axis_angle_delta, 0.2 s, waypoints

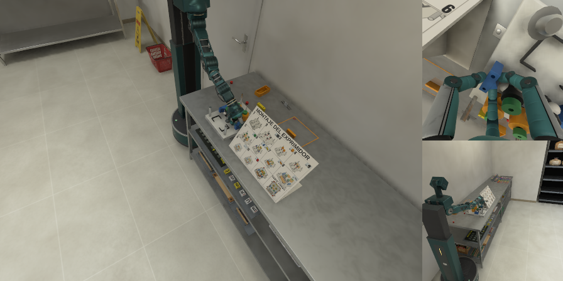R 760 -113 71, 19 26 -95, -98 9 -17, 23, tips 0 -22 152, 16 9 152, -16 9 151. Base. Camera 1376 -753 1005, -50 36 -79, 54 84 3

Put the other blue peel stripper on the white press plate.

position: 0.0 0.0 -1.0; rotation: -0.33 -0.94 -0.08 0.3; gripper: 0.8; thumb: 0.0 0.5 -0.2; index: -0.2 -0.4 -0.2; middle: 0.3 -0.4 -0.1
base: 0.0 0.0 0.0
